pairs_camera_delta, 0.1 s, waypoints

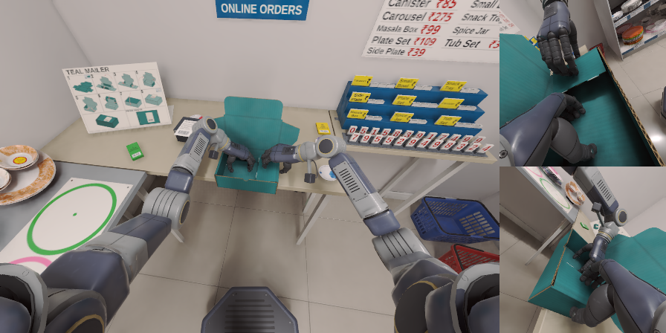R 94 6 704, -14 44 89, -93 -36 3, 51, tips 15 14 124, 21 81 125, 4 79 125, -12 80 121, -28 82 109. L -38 12 777, 2 69 72, -100 8 -5, 59, tips 15 -8 124, 21 -82 125, 4 -82 124, -13 -83 122, -27 -86 109. Base. Head 0 50. Camera 1470, 0 -64 -77

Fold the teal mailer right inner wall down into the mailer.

R: position x=+5 y=+12 z=+15 rotation rx=-3.1 ry=+4.9 rz=-3.5 grip=-8 thumb thumb_x=+0 thumb_y=+4 thumb_z=+0 index index_x=+0 index_y=-5 index_z=+0 middle middle_x=+0 middle_y=-5 middle_z=+0 ring ring_x=+0 ring_y=-5 ring_z=+0 little little_x=+0 little_y=-5 little_z=+0 | L: position x=-2 y=+14 z=+10 rotation rx=-1.0 ry=+0.1 rz=-0.5 grip=-15 thumb thumb_x=+0 thumb_y=-4 thumb_z=+1 index index_x=+0 index_y=+1 index_z=+0 middle middle_x=+0 middle_y=-1 middle_z=+1 ring ring_x=+0 ring_y=+0 ring_z=+0 little little_x=-1 little_y=+0 little_z=+0 | base forward=+0 left=+0 turn_left=+0.0 | head pan=+0.2 tilt=-0.3
